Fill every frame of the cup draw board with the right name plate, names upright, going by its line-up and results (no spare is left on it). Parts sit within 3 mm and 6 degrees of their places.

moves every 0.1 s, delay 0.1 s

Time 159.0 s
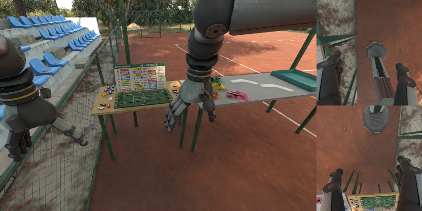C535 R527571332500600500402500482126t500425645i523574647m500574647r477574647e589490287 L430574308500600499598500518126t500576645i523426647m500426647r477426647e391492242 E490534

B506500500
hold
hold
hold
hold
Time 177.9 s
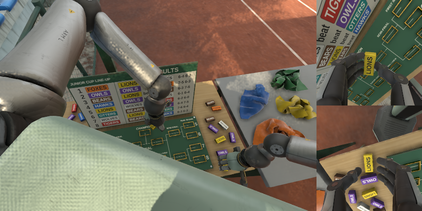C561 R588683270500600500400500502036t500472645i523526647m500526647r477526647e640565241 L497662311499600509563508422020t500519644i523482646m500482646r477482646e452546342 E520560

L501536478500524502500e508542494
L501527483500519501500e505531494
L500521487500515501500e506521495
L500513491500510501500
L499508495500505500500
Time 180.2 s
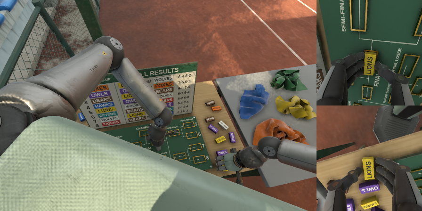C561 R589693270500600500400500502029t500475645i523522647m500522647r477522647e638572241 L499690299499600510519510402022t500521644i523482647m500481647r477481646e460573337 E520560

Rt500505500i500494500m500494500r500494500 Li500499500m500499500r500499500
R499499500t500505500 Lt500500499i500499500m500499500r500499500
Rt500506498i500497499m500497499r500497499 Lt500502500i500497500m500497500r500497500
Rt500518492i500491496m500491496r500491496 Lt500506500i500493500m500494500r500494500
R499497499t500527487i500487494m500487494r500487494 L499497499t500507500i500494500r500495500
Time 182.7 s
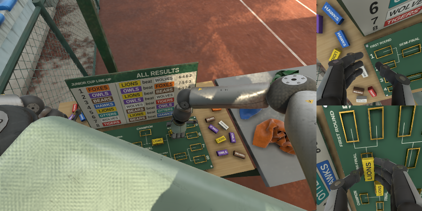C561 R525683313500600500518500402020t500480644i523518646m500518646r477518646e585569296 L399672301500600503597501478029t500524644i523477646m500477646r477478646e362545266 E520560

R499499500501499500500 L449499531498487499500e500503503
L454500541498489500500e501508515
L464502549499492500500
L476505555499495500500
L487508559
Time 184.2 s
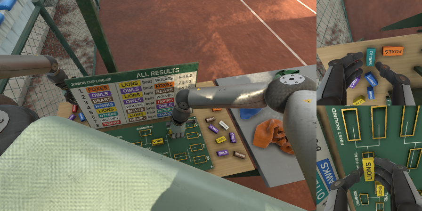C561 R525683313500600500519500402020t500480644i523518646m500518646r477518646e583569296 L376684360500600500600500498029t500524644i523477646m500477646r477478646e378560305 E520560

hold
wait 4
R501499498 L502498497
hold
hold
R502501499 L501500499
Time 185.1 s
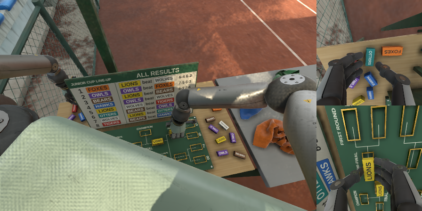C561 R525683313500600500519500402020t500480644i523518646m500518646r477518646e584569296 L376684360500600500600500498029t500524644i523477646m500477646r477478646e378560305 E520560

R503507499 L502508498500499500500
R503513499 L503516498e510508511
R502514499 L502518498
R501510500t500517494i500490497m500490497r500490497 L501514500t500499500i500501500m500501500r500501500
R500507499t500506498i500497499m500497499r500497499 L500511498t500496500i500504500m500505500r500504500
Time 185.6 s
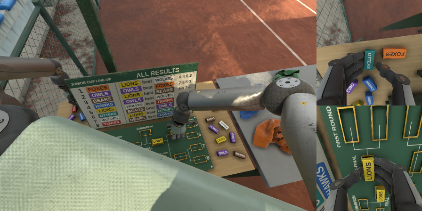C561 R526688313500600500519500402020t500480644i523518646m500518646r477518646e583573295 L377691360500600500600500499029t500524644i523477646m500477646r477478646e382563308 E520560

R500505498t500499500i500501500m500501500r500501500 L501506498
R501502498 Li500504500m500505500r500504500
Ri500501500m500501500r500501500 Lt500501500i500504500m500499500r500504500
Rt500500499i500501500m500501500r500501500 L501499499t500489496i500505498m500506498r500505498
Rt500498500i500503500m500503500r500503500 Lt500476490i500511496m500512496r500511496
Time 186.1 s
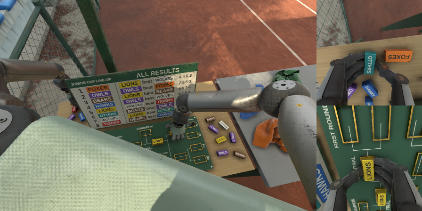C561 R526690313500600500519500402024t500477645i523519646m500519646r477519647e582574295 L377693360500600500600500499024t500522645i523481647m500480647r477481647e383564309 E520560

Rt500494500i500508500m500508500r500507500 Lt500468484i500515494m500517494r500515494
Rt500493500i500508500m500508500r500508500 Li500515494r500515494
Rt500493500i500506500m500505500r500505500 Li500516494m500517494r500516494
Rt500496500i500501500r500502500 Lt500472486
Rt500500501m500499500 Lt500473486
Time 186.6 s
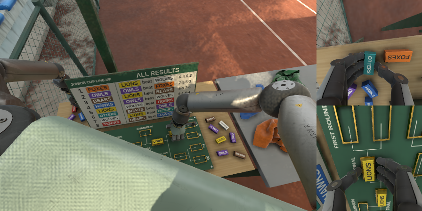C561 R526690313500600500519500402038t500471644i523527646m500527647r477527647e582574295 L377694360500600500600500499020t500519644i523481646m500482646r477482646e383564309 E520560

Rt500502500r500499500 Lm500516494
R501491499 L500491499
R501477499 L500477499t500474487i500515495r500515495
R508472500500503500500 L497470492501497500500
R521479502500509500500 L491474479503493500500
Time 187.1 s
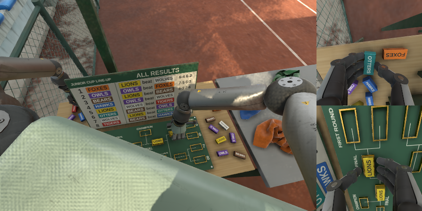C561 R527683313500600500517500402036t500472645i523526646m500526647r477526647e586569295 L377686359500600501600500501020t500519644i523481646m500482646r477482646e378560305 E520560

R537487504500515500500 L487479463502488500500
R550492507500520501500 L488480449498482499500
R559496508500523500500 L494481441496477499500
R561498508499524500500e537492480 L502482438497476499500
R561499509500524500500 L509483438499476500500e484486451
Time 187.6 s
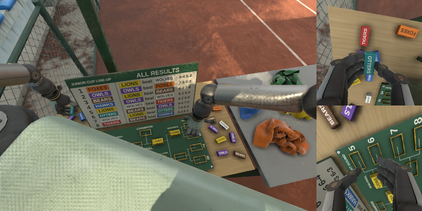C561 R553679318500600500480500402036t500472645i523526646m500526647r477526647e606565287 L373676333500600499594500534020t500519644i523481646m500482646r477482646e365550282 E520560

R560499510500524500500 L514484438499477500500e486487449
R559500508500524500500 L525487446500478500500e492491458
R560500509500524500500 L540491454500479500500
R556502509500522500500 L553495466500481500500
R548505508500519500500 L561498476500484500500
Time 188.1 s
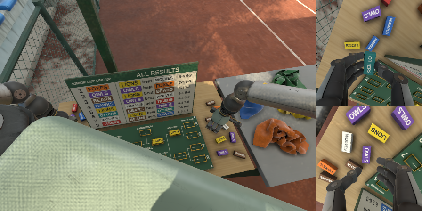C561 R583679323500600500443500418036t500472645i523526646m500526647r477526647e619563278 L387670308500600499575501567020t500519644i523481646m500482646r477482646e361545263 E520560

R537507506500515499500 L563500485500486500500e504510527
R529507504500512499500 L565502489499488499500e507515541
R520506502500508500500 L565503493500489499500
R513505501501506500500 L566503495500490500500
R508503500 L567504497500490500500
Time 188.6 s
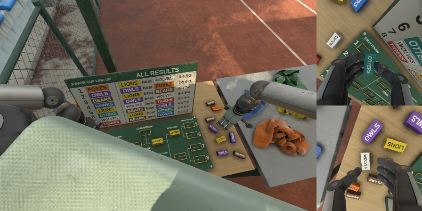C561 R600683326500600500424500435036t500472645i523526646m500526647r477526647e623566272 L425671302500600499555501583020t500519644i523481646m500482646r477482646e367553288 E520560

R505501499500501500500 L567504499501491500500e548525576
R503500499500501500500 L566504499501491500500e560525573
L566504500500490500500e569523567
L566505501500489500500t500475488
L568505500500489500500
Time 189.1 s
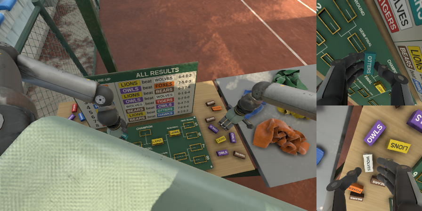C561 R601683326500600500423500436036t500472645i523526646m500526647r477526647e623566271 L461674303500600500539500592020t500519644i523481646m500482646r477482646e400566325 E520560

L566505500500489500500
L567505501501489499500
L566505501501488499500
R499499499 L566505502500488500500e570511508
L566505502500488500500e567509503
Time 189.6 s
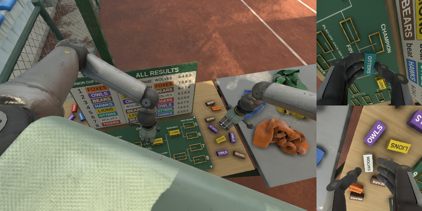C561 R600683326500600500423500436036t500472645i523526646m500526647r477526647e623566271 L493677304500600500521500598020t500519644i523481646m500482646r477482646e431575336 E520560

L566506503500487499500e562510496
L564506503500487499500
L565505503500487499500
L560506502500487500500
L551505503500489500500
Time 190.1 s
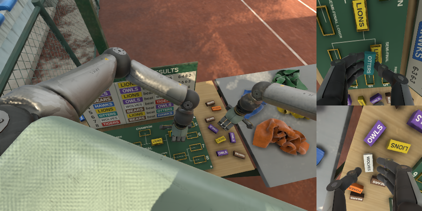C561 R600683326500600500423500436036t500472645i523526646m500526647r477526647e622566271 L529681306500600500497500600020t500519644i523481646m500482646r477482646e464580333 E520560

L541503503501491499500
L531502502501493499500
L521502501500495499500
L514501501500496499500
L507500501
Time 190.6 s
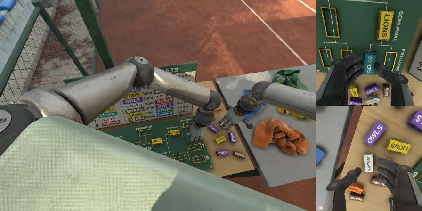C561 R600683326500600500423500436036t500472645i523526646m500526647r477526647e622566271 L548683308500600500482500598020t500519644i523481646m500482646r477482646e483583325 E520560

L503500500
hold
L499499499
hold
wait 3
R498499499 L498499500500499500500
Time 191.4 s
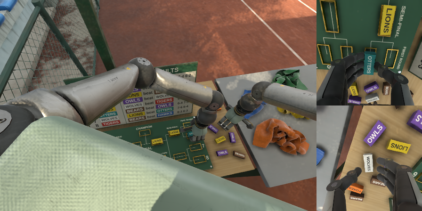C561 R600683326500600500423500436036t500472645i523526646m500526647r477526647e622566271 L550683308500600500481500598020t500519644i523481646m500482646r477482646e484583325 E520560

R497499500 L497500500
L497500500
hold
hold
hold
R500507499 L500506500500501500500
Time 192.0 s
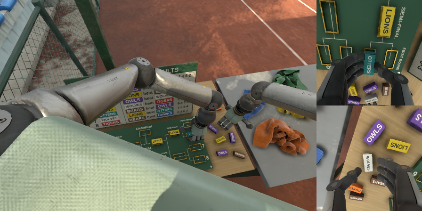C561 R600683326500600500423500436036t500472645i523526646m500526647r477526647e622566271 L549683308500600500481500598020t500519644i523481646m500482646r477482646e484583325 E520560

R500515500 L501512500
R499517500 L501513500
R499515499t500501500i500499500m500498500r500498500 L500510500t500481492i500511496m500511496r500512496
R499510499t500505500i500495500m500495500r500495500 L499507499t500493498i500504499m500504499r500504499
R499506498t500508500i500492500 L498504499t500501500i500499500m500499500r500499500
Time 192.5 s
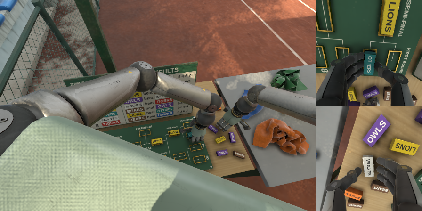C561 R600691326500600500423500436035t500472645i523526646m500525646r477525647e619571273 L550689309500600500481500598020t500519644i523481646m500481646r477482646e485586323 E520560

R498502499t500509500i500495500m500495500r500495500 L498501499
Rt500504500i500495500m500495500r500495500 Li500499500m500499500r500499500
R499499500t500504500i500496500m500495500r500495500 Lt500500499i500499500m500499500r500499500
Rt500505498i500497499m500498499r500497499 Lt500502500i500497500m500497500r500497500
Rt500518493i500491497m500492497r500492497 Lt500506500i500494500m500494500r500494500
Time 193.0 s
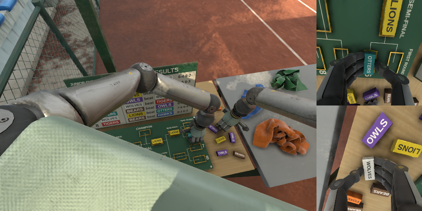C561 R600692326500600500423500436023t500479645i523519647m500519647r477519647e619572273 L550690309500600500481500598025t500522644i523479647m500479647r477479647e485586323 E520560

Rt500529486i500486495m500487495r500486495 Lt500507501i500495500m500495500r500495500
Rt500528486i500486495m500486495r500486495 Lt500505501i500497500
Ri500485495m500485495r500485495
Rt500526488
R499496499t500525488 L499497499
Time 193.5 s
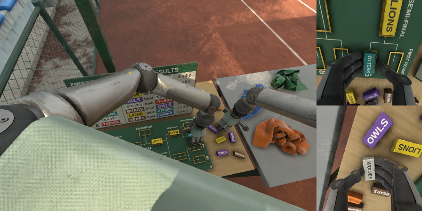C561 R600692326500600500423500436020t500481644i523519646m500519646r477519646e619572273 L550690309500600500481500598036t500527645i523474647m500474647r477474647e485586323 E520560

R499484499m500486495 L499485499
R498472499500502500500 L496474499500499500500
R492473495500510500500t500524489 L483479500500494500500
R484481489500520500500e506494495 L466489500500488500500e473491518
R477485483499530499500e505499494 L450495500500482500500e460490521
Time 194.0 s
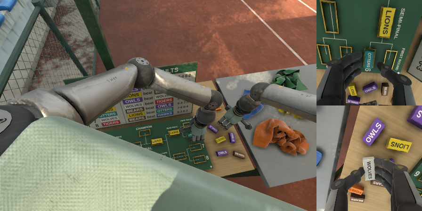C561 R598683325500600500417500444020t500481644i523519646m500519646r477519646e623566270 L545682309500600500475500597036t500528645i523474647m500474647r477474647e478582328 E520560

R470486480499537500500e505503493 L438495501499478500500e447495520
R467491477499540500500 L434495500499477500500e439500516
R466496476499540500500 L433494499499476500500
R468498476500540500500 L435494498499477500500
R468499475500541500500 L435494499499478501500
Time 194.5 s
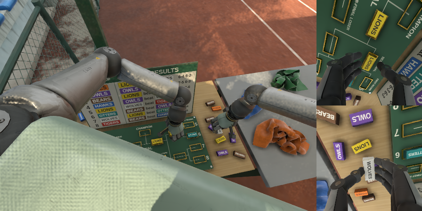C561 R582678314500600500401500511020t500481644i523519646m500519646r477519646e625571265 L512679308501600499438501578036t500528645i523474647m500474647r477474647e445580335 E520560

R468499476499540500500 L437494498499479501500
R467500476499540500500e492514502 L435495497499479501500e433490491
R466501476500540500500e491514503 L434495497499479500500e431486485
R467502477500538500500 L435494497500480500500e432483478
R472504480499534500500 L435494495500481501500e432485469
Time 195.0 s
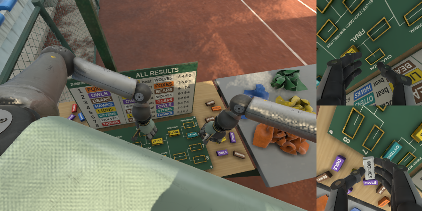C561 R565679301500600500434500575020t500481644i523519646m500519646r477519646e622579266 L477676307501600498412502548036t500528645i523474647m500474647r477474647e409574328 E520560

R477505482499531500500 L434494495500480501500
R483505486500523500500 L435495495500481501500
R487505490500518500500e493505504 L434495494500482501500
R491504493500512500500e495500506 L435494492500484500500
R495503495500508500500e497497506 L434494492500484500500
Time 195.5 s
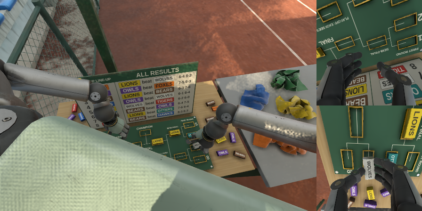C561 R555682294500600500475500597020t500481644i523519646m500519646r477519646e618585268 L442673304501600498401501514036t500528645i523474647m500474647r477474647e375560301 E520560

Re499498503 L436494493500484500500
R500500498500502500500 L434495495500483501500
L434496498500482501500
L435496502500481501500
L437498508500480501500
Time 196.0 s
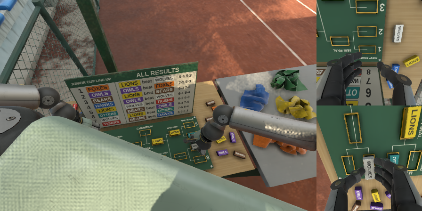C561 R554683293500600500481500598020t500481644i523519646m500519646r477519646e618584269 L410671302501600498401500485036t500528645i523474647m500474647r477474647e364545277 E520560

L438500515500478500500e497492481
L443503524499477500500e499502495
L449505532499475501500e501509509
L458508542499475501500
L467510549498475501500
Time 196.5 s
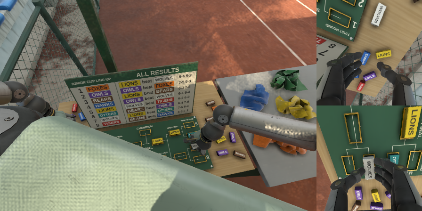C561 R554682293500600500481500598020t500481644i523519646m500519646r477519646e618584269 L375673315501600497419499442036t500528645i523474647m500474647r477474647e363543273 E520560

L477511555498474502500
L484512558498473502500
L494511556499472502500
L506510554499471503500
L524508547499471503500
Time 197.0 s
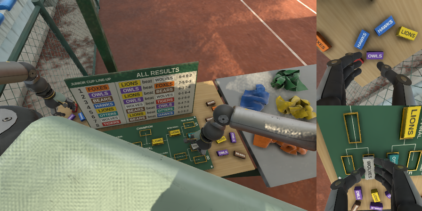C561 R554682293500600500481500598020t500481644i523519646m500519646r477519646e618584268 L365679342502600493453495412036t500528645i523474647m500474647r477474647e370555292 E520560

L540505538500472502500
L543502528501475503500e520511525
L540501521501479502500e518506521
Rt500523490i500485494 L532501515502486501500
L524502511502491501500
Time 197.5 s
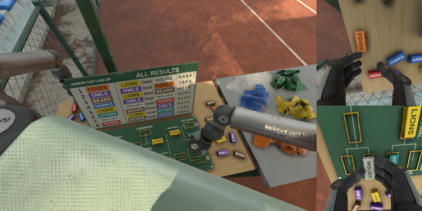C561 R554683293500600500481500598020t500481644i523519646m500519646r477519646e618584268 L383683362501600493500493400036t500528645i523474647m500474647r477474647e381563309 E520560

L517502507501494501500
L511501504
L507500501500499500500
L503499500
L501498499
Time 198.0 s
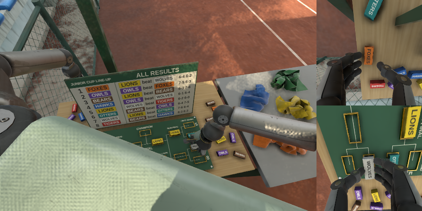C561 R554683293500600500481500598020t500481644i523519646m500519646r477519646e618584268 L391684367501600495510495401036t500528645i523474647m500474647r477474647e385565312 E520560

hold
hold
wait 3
R502500498 L502498498
hold
hold
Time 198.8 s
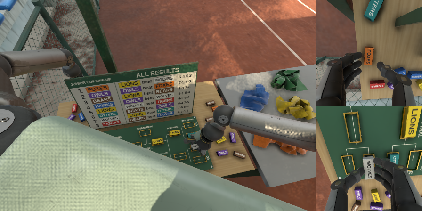C561 R554683292500600500481500598020t500481644i523519646m500519646r477519646e618584268 L392684367501600495510495401036t500528645i523474647m500474647r477474647e385565312 E520560

L501499498
hold
R501500499 L501500498
R502505500 L501508499
R503510500501501500500 L502517500
R502511500 L502519499
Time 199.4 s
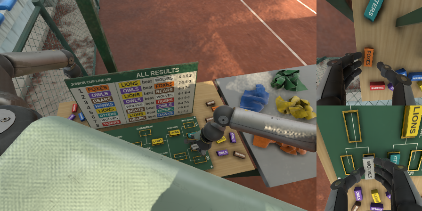C561 R555685293500600500481500598020t500481644i523519646m500519646r477519646e618585267 L392688367501600495510495401036t500528645i523474647m500474647r477474647e387567313 E520560

R501509500t500517493i500489496m500490497r500490496 L502516499t500498500i500502500m500502500r500502500
R500507499t500506498i500496499m500497499r500496499 L501511499t500495500i500505500m500505500r500505500
R500505498t500499500i500501500m500501500r500501500 L500506499
R500502498 Lt500495500i500505500m500505500r500505500
Ri500501500m500501500r500501500 L501499498501501500500t500495500i500505500m500505500r500505500
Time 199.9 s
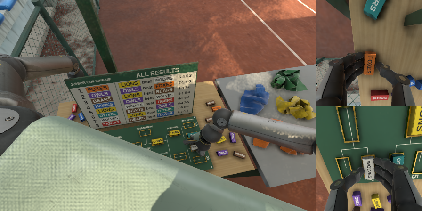C561 R555689293500600500482500598024t500479645i523520646m500520646r477520647e617587266 L392694367501600495510495401027t500523645i523479647m500478647r477479647e389571315 E520560

Rt500500499i500501500m500501500r500501500 Lt500495500i500505500m500505500r500505500
Rt500498500i500503500m500503500r500503500 Lt500495498i500502499m500503499r500503499
Rt500494500i500506500m500506500r500506500 Lt500482493i500508497m500508497r500508497
R501497499t500493500i500505500m500505500r500505500 L500496499t500472486i500514494m500514494r500514494
R501485499t500495500m500503500r500503500 L500484499
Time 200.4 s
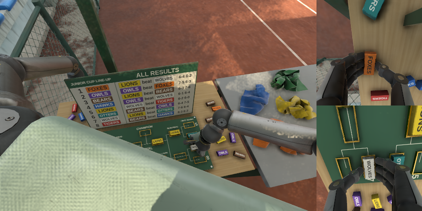C561 R555689293500600500482500598030t500476644i523524647m500524647r477524647e617587267 L392694367501600495509495401021t500520644i523481646m500481646r477481646e389571314 E520560

R503474500t500499500i500499500m500499500r500499500 L499473498500501500500i500515495m500515495r500515495
R515476503500498500500i500499500m500499500 L491474494500508500500
R530486507499495500500r500499500e518481492 L482482492501517499500
R545493511500493500500e522480484 L474490489500526499500r500516494
R554497514500492500500e523482479 L469495487500532499500
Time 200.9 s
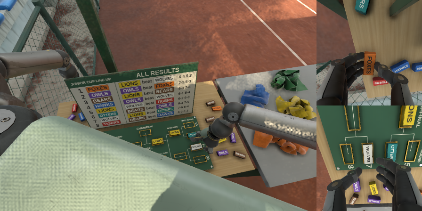C561 R567679296501600500475500597033t500474644i523525647m500525647r477525647e625578263 L385683364501600496485496401020t500519644i523481646m500481646r477481646e382563309 E520560

R552501514500492501500e518486481 L468496484500535498500
R543505511500493501500e512491486 L470496481501535498500
R534507508501495500500 L472496478501535499500
R525508505501496499500 L474496474501536499500
R517506503 L481495470501536499500
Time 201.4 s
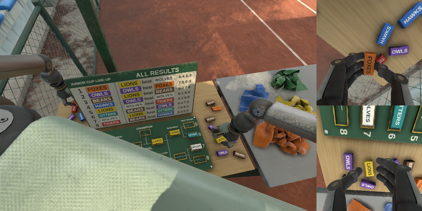C561 R587681302500600500465500594033t500474644i523525647m500525647r477525647e632573256 L370682355501600496432498426020t500519644i523481646m500481646r477481646e376560303 E520560

R511504502500498500500 L489495465501536499500
R506502501 L497494461501535499500
R503501500 L503494459501535499500
L509493456501534500500
L513493455501533500500t500476489
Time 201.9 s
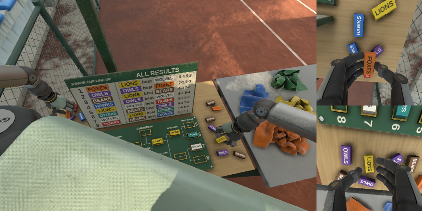C561 R592683304500600500462500593033t500474644i523525647m500525647r477525647e632574255 L367679335500600498401500485020t500519644i523481646m500481646r477481646e367552288 E520560

Re499501501 L517494456501533499500e490487469
L521495458501533499500
L526496462502534500500
L529497465501534500500
L536499472501534500500
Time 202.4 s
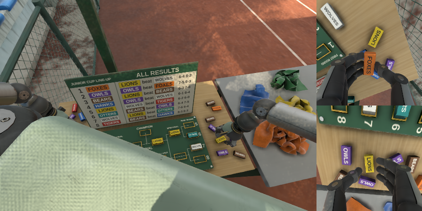C561 R592683304500600500462500593033t500474644i523525647m500525647r477525647e632574255 L380677312500600500415500552020t500519644i523481646m500481646r477481646e362544271 E520560

L541501479501533501500
L545505481501532501500
L546508482501531501500
L542509484502527501500
L535508488502522500500
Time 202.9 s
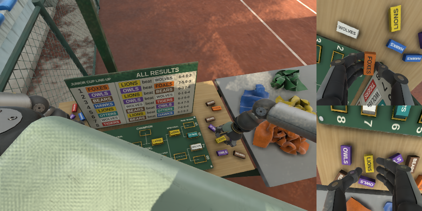C561 R591683304500600500462500593033t500474644i523525647m500525647r477525647e632574255 L401679303499600503454497589020t500519644i523481646m500481646r477481646e363545276 E520560

L529507490501518500500
L522505492500513501500
L515503494500509501500
L509502496501505500500
L504501498501503500500
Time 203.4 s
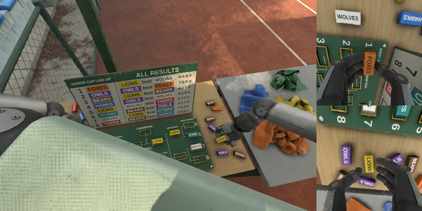C561 R591683304500600500462500593033t500474644i523525647m500525646r477525647e632574255 L414683299499600505479495598020t500519644i523481646m500481646r477481646e366552285 E520560

L502500498
hold
L501500499
hold
hold
hold
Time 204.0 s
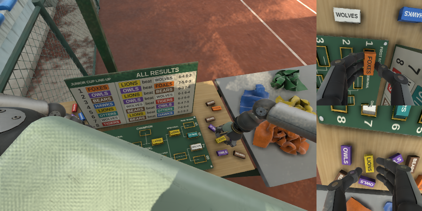C561 R591683304500600500462500593033t500474644i523525647m500525647r477525647e632574255 L415683299499600505481495598020t500519644i523481646m500481646r477481646e366553285 E520560

R501509498 L502506500496500500500
R503517498500499500500 L504513501494500499500
R503519498 L504513501496500499500
R501516499i500498500m500498500r500498500 L501510500498500500500t500482493i500512496m500512496r500512496
R500511498t500504500i500495500m500495500r500495500 L500507499t500494498i500504499m500504499r500504499
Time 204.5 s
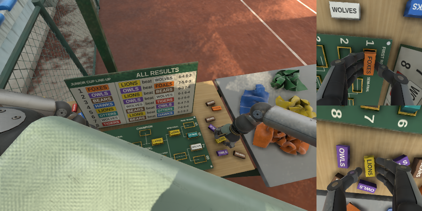C561 R592691304500600500462500592033t500474644i523524647m500525646r477524647e630578255 L416689299500600499481501598020t500519644i523481646m500481646r477481646e369557290 E520560

R500507498 L500505498t500501500i500499500m500499500r500499500
Ri500495500m500495500r500495500 L500503498
Rt500504501i500495500m500495500r500495500 Lt500500499i500498500m500498500r500498500
Rt500504501 Lm500497501r500497501
Rt500505499i500498499m500498499r500497499 Lt500501500i500495501m500495501r500495501
